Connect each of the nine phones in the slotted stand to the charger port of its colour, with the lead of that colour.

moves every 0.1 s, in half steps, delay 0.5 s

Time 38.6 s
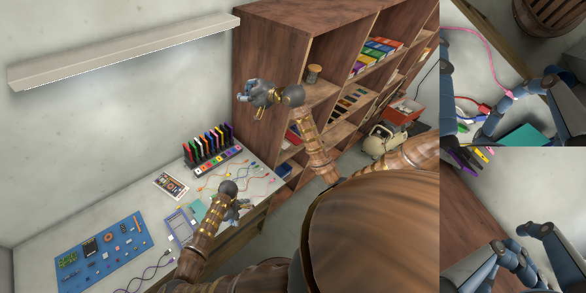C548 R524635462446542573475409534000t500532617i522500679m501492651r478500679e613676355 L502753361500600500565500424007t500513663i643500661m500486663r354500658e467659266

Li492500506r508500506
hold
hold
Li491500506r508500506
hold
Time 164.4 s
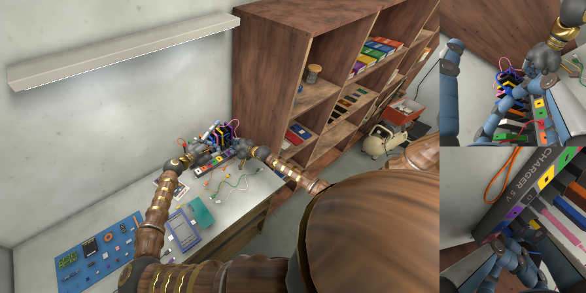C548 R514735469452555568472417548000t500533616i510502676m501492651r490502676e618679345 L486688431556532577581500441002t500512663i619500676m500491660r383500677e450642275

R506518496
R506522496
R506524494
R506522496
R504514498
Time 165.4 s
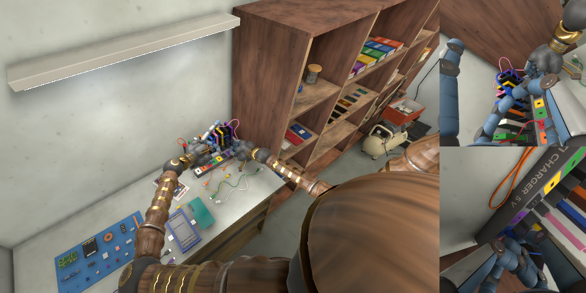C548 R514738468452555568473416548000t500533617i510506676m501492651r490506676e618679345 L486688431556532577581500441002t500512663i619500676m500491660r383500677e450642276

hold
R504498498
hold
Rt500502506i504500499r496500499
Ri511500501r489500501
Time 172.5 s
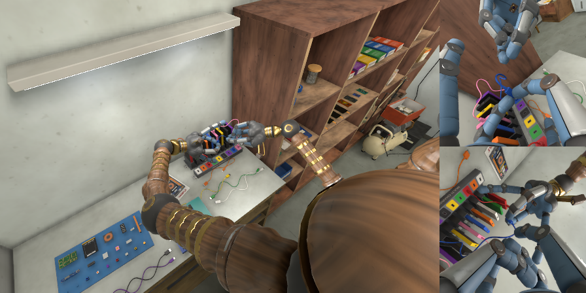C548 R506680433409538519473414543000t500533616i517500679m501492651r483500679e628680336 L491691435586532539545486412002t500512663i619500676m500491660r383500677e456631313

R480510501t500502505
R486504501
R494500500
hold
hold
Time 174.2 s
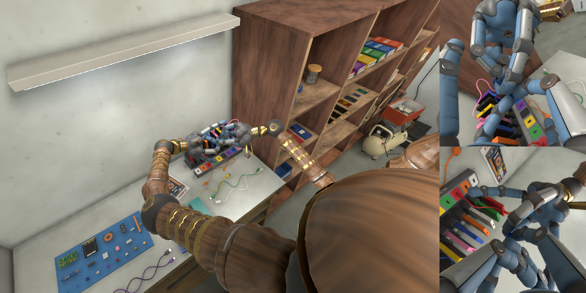C548 R492685436408538514471414542000t500533616i510500676m501492652r490500676e619679345 L491691435586532539545486412002t500512663i619500676m500491660r383500677e456631313

Lt500492494m500510493
Lt500500499m500501500
Lt500501500m500499500
Lt500502500m500498500
Lt500502500m500497500
Lt500503500m500496500
Lt500508500i511500494m500490501r488500493
Lt500510500i516500490m500488502r483500490
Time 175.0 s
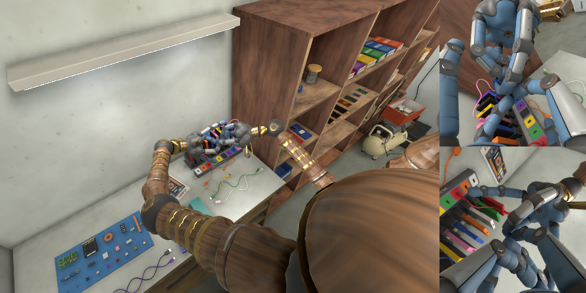C548 R492685436408538514471414542000t500533617i510500676m501492652r490500676e619679345 L491691435586532539545486412003t500513663i619500676m500491660r383500677e456631313

Li520500487r477500485
Li516500488m500494502r482500487
Li511500491r488500491
Li506500495r493500495
Lr496500497
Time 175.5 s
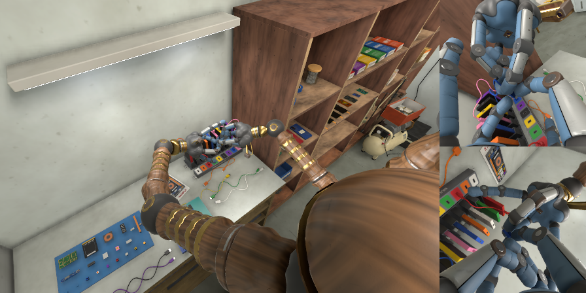C548 R492685436408538514471414542000t500533617i510500676m501492652r490500676e619679345 L491691435586532539545486412016t500519663i624500674m500484660r379500674e456631313

hold
Li504500497
Lr497500497
L496494496
L486488489
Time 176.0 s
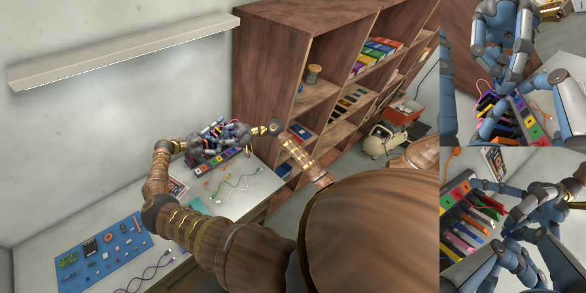C548 R492685436408538514471414542000t500533617i510500676m501492652r490500676e619679345 L491691435586532539545486412029t500525663i642500662m500476663r355500659e456631313

L473480485
L461474478
L455474476506508504500
L457482476513522513500
R500500502502504498500 L463494478521534521500
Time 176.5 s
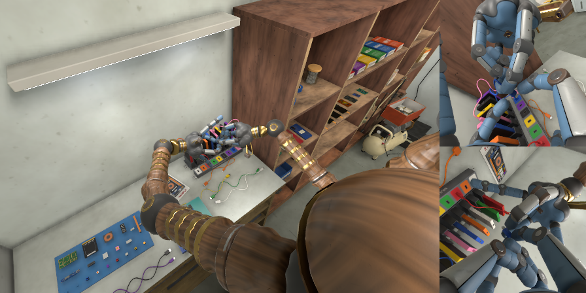C548 R492685436408538514471414542000t500533617i510500676m501492652r490500676e619679345 L490690435586532539545486412029t500525663i646500658m500476663r357500660e456631313

R498502510504510496500 L471504479529546527500
R493504516508518492500 L475510479533554533500
R491506520511526488500 L477510477534558536500
R487506521511532486500 L477508475534558536500
R485506523513534485500 L479506473534556536500
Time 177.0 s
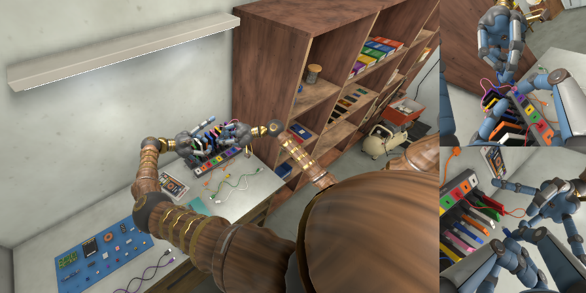C548 R492685436409538514471414541000t500533616i510500676m501492651r490500676e619679345 L478685429588535532536495407030t500525663i646500657m500476663r357500660e452627312

R485506525513534485500 L479506471534556536500
R483506523513534487500 L475508467534556536500e466470488
R481506523513534485500 L475508467532556535500e455468472
R481506523515534485500 L473508471534556536500e452472464
R481510531513530487500 L475510473535554534500e454476460
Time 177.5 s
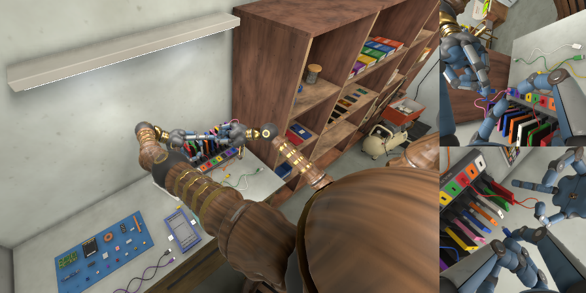C548 R489687442418544536471413541000t500533617i510500676m501492652r490500676e619679343 L470690423583556503484530406030t500525663i646500657m500476663r357500660e463613336

R480520545508524490500 L477512473535554534500e454476454
R477528561506516494500 L477510473535554534500
R473540575 L477510473535554534500
R475540575 L475510473535554534500
R479530557 L475512473535554534500e461478438
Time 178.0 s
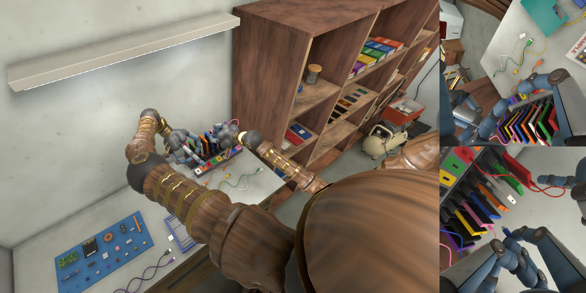C548 R485690450440548564472412539000t500533617i510499676m501492651r490500676e612678345 L461694415557582488429541443030t500525663i646500657m500476663r357500660e452605329

R490518536 L475512471535552534500
R499506514 L475510469535554534500
L477512469535554534500
L475514469535554534500e473492425
L473516471535552532500
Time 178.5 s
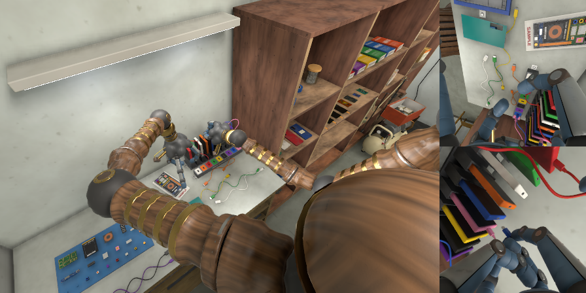C548 R477699469448547571472412538000t500533617i510499676m501492652r490500676e599674354 L452699408522597498403522500030t500525663i646500657m500476663r357500660e438599311

L471516471535552532500
L475514475531546527500
L483510481525536521500
L493506488515522515500
L500502494506508506500
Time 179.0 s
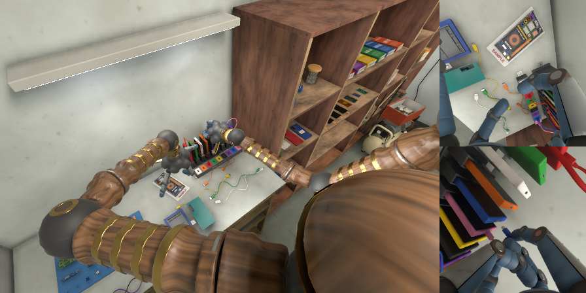C548 R476701471448547571472412538000t500533617i510499676m501492652r490500676e596672357 L444703401496596526416483551030t500525663i646500657m500476663r357500660e428595290

hold
hold
hold
hold
R502498498
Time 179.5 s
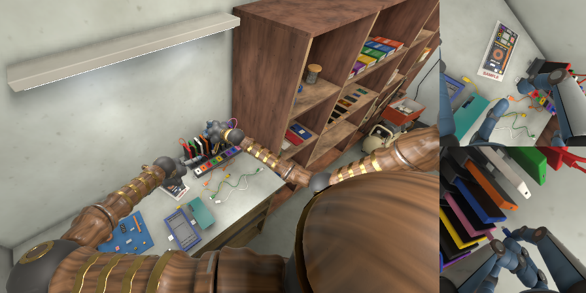C548 R476701472448548571472412538000t500533617i510499676m501492652r490500676e596672357 L438705397490587548443455569030t500525663i646500657m500476663r357500660e425597271

R502508498498508502500
R500516500496514504500
R500516500
R504512500
R504510498
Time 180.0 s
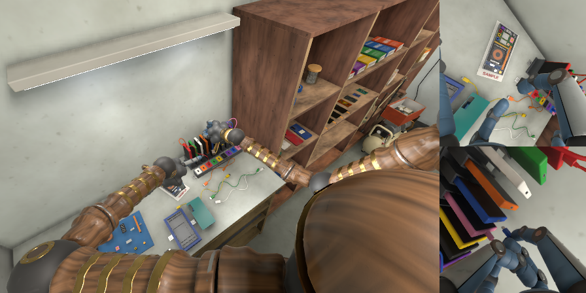C548 R476701472448548571472412538000t500533617i510499676m501492652r490500676e596672357 L438705397490587549443455569030t500525663i646500657m500476663r357500660e425598271

R504512498
R504514496
R506514496
R504512498
R504510500
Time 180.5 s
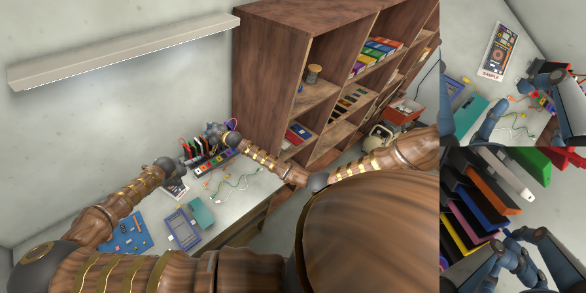C548 R475705472451548573476412542000t500533617i510500676m501492652r490500676e594671357 L438706397490587549443455569030t500525663i646500657m500476663r357500660e425598271

R504510500
L502498500
R504508500
R504500500
R504490498
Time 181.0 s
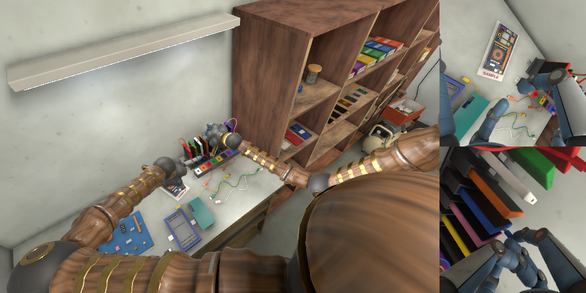C548 R476706471451547573476412541000t500533617i510504676m501492652r490504676e594671357 L438705397490587549443455568030t500525663i646500657m500476663r357500660e425598271

R504482498
R504478500i481500488r520499486
R504482500
hold
hold
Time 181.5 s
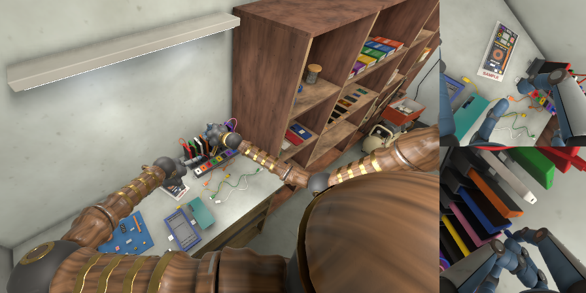C548 R476706472451548573476412541000t500533616i510502676m501492651r490503676e594671357 L438705397490587549443455569030t500525663i646500657m500476663r357500660e425598271

R502498498
hold
R502500500
R504506500
R504508500500500502500
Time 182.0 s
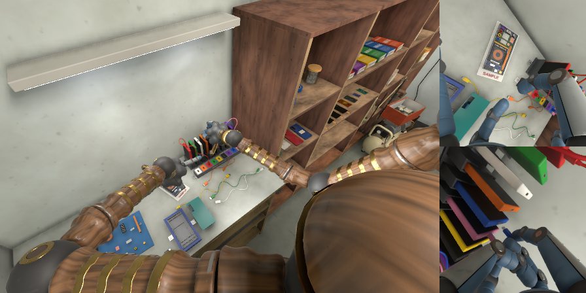C548 R476702472451548573476412542000t500533617i510501676m501492652r490501676e594671357 L438705397490587549443455568030t500525663i646500657m500476663r357500660e425597271

R504504500
R504500500498500502500
R504504500
R502508500
R502510500
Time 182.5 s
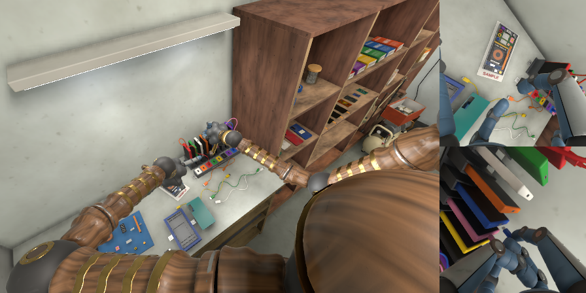C548 R476703472451548573476412542000t500533617i510501676m501492651r490501676e594671357 L438705397490587549443455569030t500525663i646500657m500476663r357500660e425598271

R504512498
R506514496
R506514496
R504512498
hold
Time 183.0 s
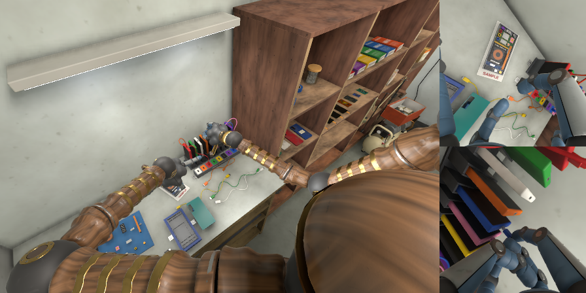C548 R476705472451548573477412542000t500533617i510502676m501492652r490502676e594671357 L438705397490587549443455569030t500525663i646500657m500476663r357500660e425598271

hold
R506516498
R506522498
R506526496
R508528496
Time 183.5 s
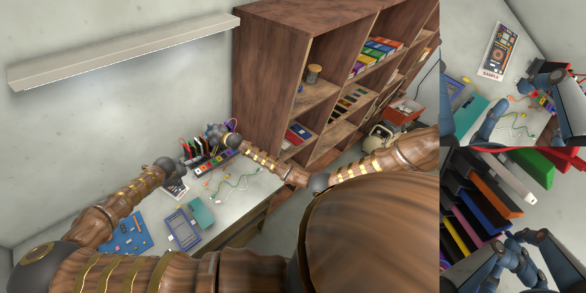C548 R476706472451548573477412542000t500533617i510505676m501492652r490506676e594671357 L438705397490587549443455568030t500525663i646500657m500476663r357500660e425598271

R508526496
hold
hold
hold
R506518498
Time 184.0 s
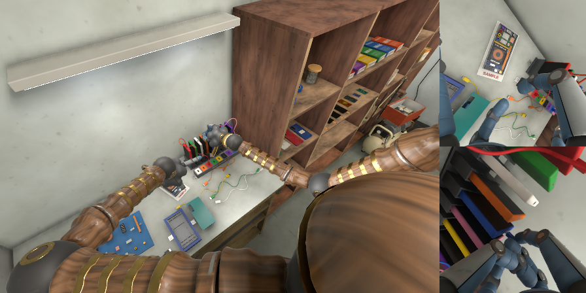C548 R476708471450547573477412542000t500533617i510509676m501492652r490509676e594671357 L438705397490587549443455568030t500525663i646500657m500476663r357500660e425598271

R508518496t500502504
hold
hold
R506518498
hold
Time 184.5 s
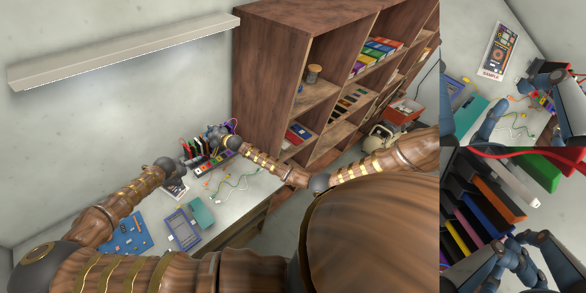C548 R476709471450547573477412542000t500533617i510510676m501492652r490510676e594672357 L438705397490587549443455568030t500525663i646500657m500476663r357500660e425598271

hold
R506512498
R504506500
R504500500
R504496498
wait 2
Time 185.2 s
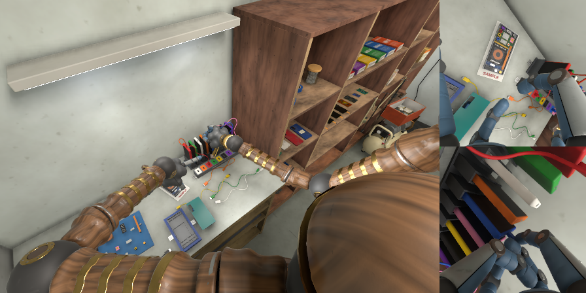C548 R476709471450547573478412542000t500533616i510510676m501492651r490510676e595672356 L438705397490587549443455568030t500525663i646500657m500476663r357500660e425598271

hold
Rt500502505i511500501r489500501
hold
Ri511501501r489501501
Ri508499501r491499501
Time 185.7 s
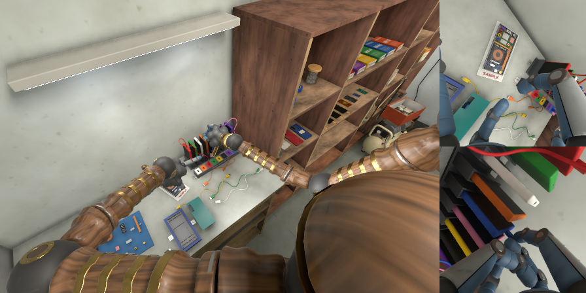C548 R476708471451548573477412542000t500533617i510505676m501492651r490505676e595672357 L438705397490587549443455569030t500525663i646500657m500476663r357500660e425598271

R504496500i500499501r498498501
Ri497498500r501497501
Rr505496502
Rr508497501
Rr504500500
Rr500502499
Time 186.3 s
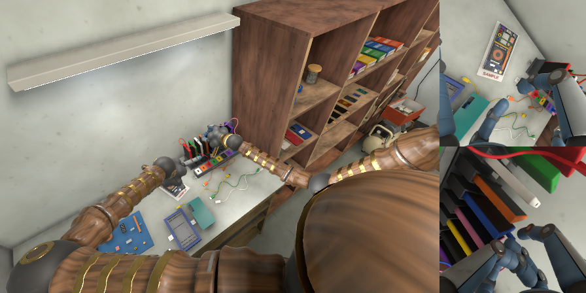C548 R476709471451548572477413543000t500533617i521506677m501492652r480505676e595672356 L438705397490587549443455569030t500525663i646500657m500476663r357500660e425598271

hold
hold
Rr498501500
hold
R506494492 Lt500498499m500502499r498500498
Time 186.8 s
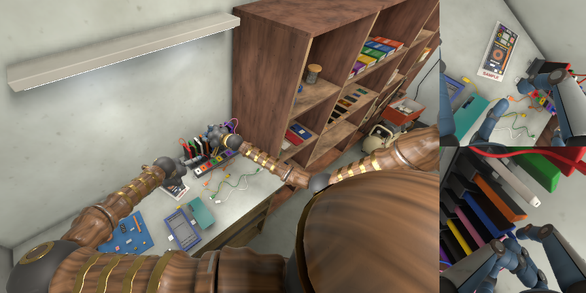C548 R476708471451548572477413543000t500533617i518504677m501492652r486501678e595672357 L438705397490587549443455569030t500525663i646500657m500476663r357500660e425597271

R515486481 Lt500494496i495500504m500509495r500499500
R526476467i500499501r500499501 Lt500498498i499500501m500503498r498500498
R538466454i500498502r500498502 Lt500494497i495500504m500509495r500500499
R548452448502500502500i499497502r500497502 Lt500501501i502500499m500499501r497500497
R558442451504498502500 Lt500496499i496500503m500505498r499500499
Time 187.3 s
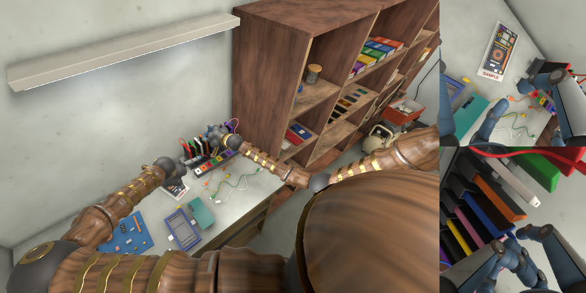C548 R476708471451548572477413543000t500533617i518504677m501492652r484503677e595672356 L438705397490587549443455569030t500525663i646500657m500476663r357500660e425597271

R566436457506496500500 Lt500503503i503500497m500494504r495500496
R572432459506496500500i500499500r500499500
R572428461506496500500 L512502505
R570426465506496500500 L530506511496498500500r496500496
R563420475506498500500 L551510522492496498500
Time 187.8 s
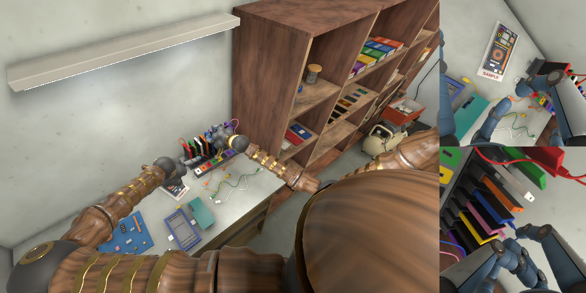C548 R484701461450548572477412542000t500533616i518502678m501492651r483502679e604676349 L438705397490587549443455569016t500519660i643500660m500483659r360500663e425598271

R550412490506498500500 L571514531490494496500r497500497
R538406504 L584518538488494495500r495500496
R529398515 L588520538488494495500r497500497
R525394521 L588520538488492495500r497500497
R521392519 L590520538488492495500
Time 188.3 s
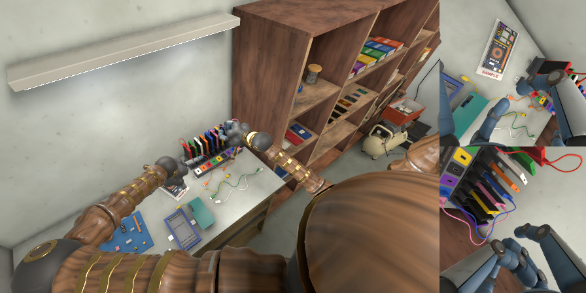C548 R502682450447544572475410537000t500533617i517500679m501492652r483500679e620680339 L441706398490587548442456569025t500522663i645500657m500478662r356500660e426599273

R523392517 L590520538488494495500
R525392519 L590520536488494495500
R525394519 L590518536488494495500
R523394517 L588518538488494495500e556518587
R523394517 L584524536486494495500e562516587
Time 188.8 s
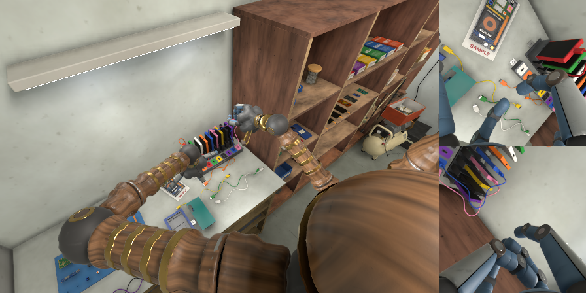C548 R511655451446542573475409534000t500533616i517500679m501492651r483500679e618679341 L462712408492592538436466569025t500522663i646500657m500478662r355500658e432605292

R521394519 L577534533484494495500
R521394519 L567548529480496495500
R523394517e427450569 L553564522476498495500
R519406513 L539564518476500495500
R514428509 L528552511480500497500
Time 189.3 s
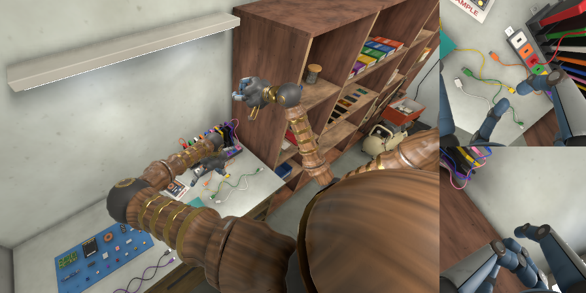C548 R517626456446542573475409534000t500533617i517500679m501492652r483500679e603675355 L486718418495596526430478568025t500522663i646500657m500478662r354500657e444611315

R510454504 L516530505490500498500
R504480498 L506512498498500500500
hold
hold
L500496498500500500500
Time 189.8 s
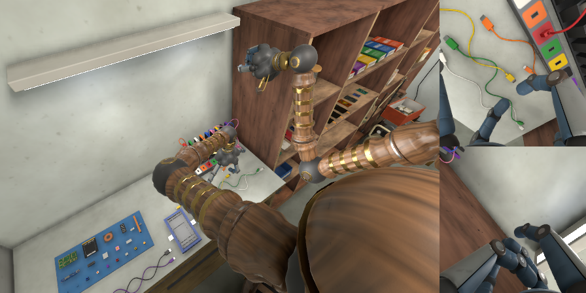C548 R523599461446542573475409534000t500533617i517500679m501492652r483500679e585663373 L503733425499600505427496569025t500522663i646500657m500478662r354500657e465618335

hold
hold
hold
L500498496
R500496494 L498498496
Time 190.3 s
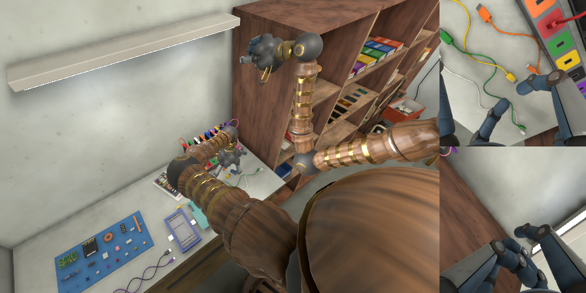C548 R524593462446542573475409534000t500533617i517500679m501492652r483500679e582659377 L505737426500600500427500569025t500522663i646500657m500478662r354500657e471621338

L498498496
hold
hold
hold
L500514498500502500500
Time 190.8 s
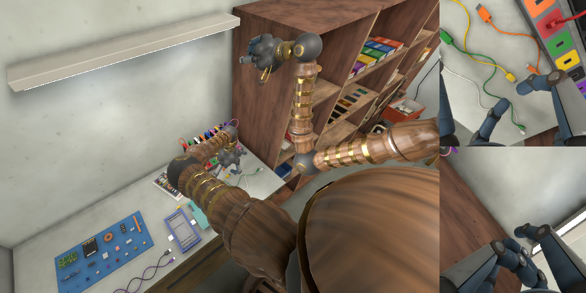C548 R524593462446542573475409534000t500533617i517500679m501492652r483500679e582659377 L505737426500600500427500569025t500522663i646500657m500478662r354500657e471621338

L498532496500506500500
L500546496500506500500
L498550498502506500500e536522510
L498546496e532518509
L500534498
